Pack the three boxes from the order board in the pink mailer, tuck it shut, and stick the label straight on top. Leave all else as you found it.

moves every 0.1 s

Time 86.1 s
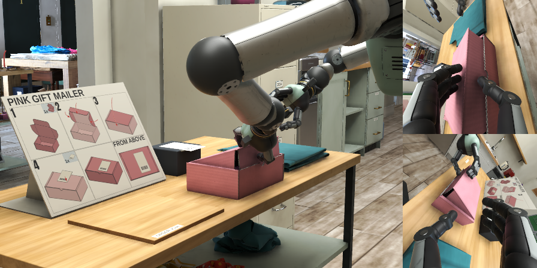C510 R554567694439540431434426515048t500466645i523532647m500532647r477532647e669504731 L534582645496554584557570457030t500524644i523477646m500476647r477470647e507517518

L500498500487500486500
L500498500486499486500t500502500i500497500m500498500r500501500
L501499499486499487500t500504500i500496500m500496500r500499500e489479525
L501501499486500488500
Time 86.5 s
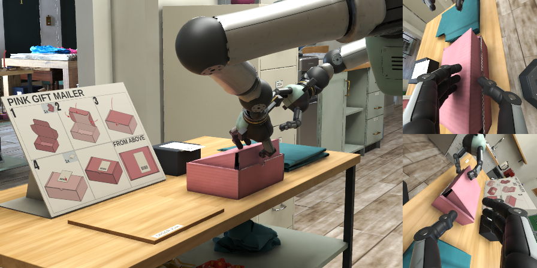C510 R554567694439540431434426515048t500466645i523532647m500532647r477532647e670504731 L534581646507569572570548447034t500525644i523475646m500474647r477467647e502509525

L501504498485500487500m500498500
L501505498485499487500t500501500
L501507499486500487500
L500508499487500487500r500504499
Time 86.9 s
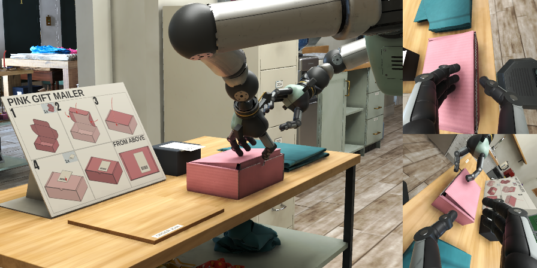C510 R554568694439540431434426515048t500466645i523532647m500532647r477532647e670504731 L534584645522579557577522440038t500527644i523473646m500472647r477464647e499504535

L500506500490500489500r500505499
L500504500493500492500r500505499
L501503499496500495500
L501503498498500498500r500505500
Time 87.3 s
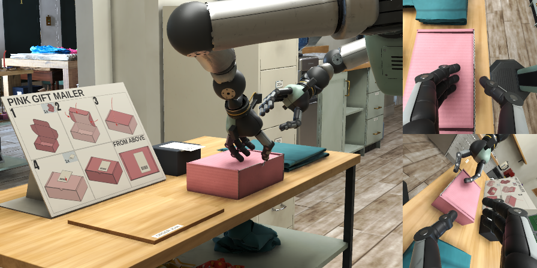C510 R554567694439540431434426515048t500466645i523532647m500532647r477532647e670504731 L534585646531582549579506439038t500527644i523473646m500472647r477466646e499503540

hold
hold
R495499499500501500500t500503500i500498500m500498500r500498500 L500498496500503500500r500506501
R491498500500502501500t500506500i500495500m500494500r500494500 L497492495500507501500t500503500i500498500m500498500r500504501
